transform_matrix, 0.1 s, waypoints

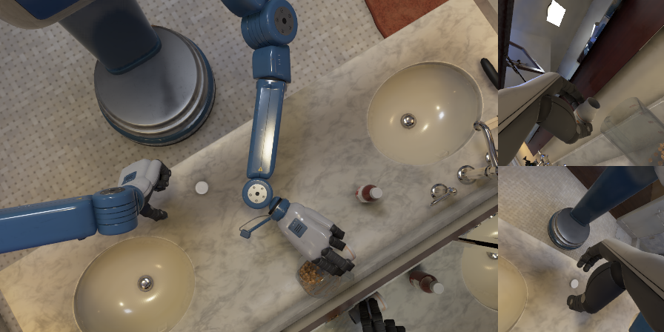R 641 -100 205, 41 11 -90, -90 20 -39, 77, tips 21 17 177, 34 115 178, 9 116 178, -14 57 94, -30 55 85. L 1029 224 204, 71 40 -57, -60 -8 -80, 42, tips 22 -33 176, 33 -96 178, 9 -97 177, -14 -61 79, -31 -59 72. Camera 780 104 1247, -8 5 -100, 52 85 0
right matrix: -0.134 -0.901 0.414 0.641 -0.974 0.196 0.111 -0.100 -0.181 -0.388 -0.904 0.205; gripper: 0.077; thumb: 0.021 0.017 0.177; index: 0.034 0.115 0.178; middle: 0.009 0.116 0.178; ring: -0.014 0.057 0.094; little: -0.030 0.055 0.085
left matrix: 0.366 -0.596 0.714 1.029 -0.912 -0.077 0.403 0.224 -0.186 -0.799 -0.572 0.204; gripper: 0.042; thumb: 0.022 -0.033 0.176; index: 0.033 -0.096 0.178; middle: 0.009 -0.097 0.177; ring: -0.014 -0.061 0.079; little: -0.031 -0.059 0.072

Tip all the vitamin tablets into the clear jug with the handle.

right matrix: -0.133 -0.899 0.416 0.641 -0.975 0.195 0.110 -0.101 -0.180 -0.391 -0.903 0.205; thumb: 0.022 0.018 0.177; index: 0.034 0.116 0.178; middle: 0.009 0.117 0.178; little: -0.030 0.055 0.084
left matrix: 0.354 -0.600 0.717 1.019 -0.930 -0.145 0.337 0.222 -0.098 -0.786 -0.610 0.206; gripper: 0.028; thumb: 0.024 -0.064 0.167; index: 0.031 -0.082 0.174; middle: 0.008 -0.082 0.173; ring: -0.015 -0.060 0.080; little: -0.030 -0.059 0.073
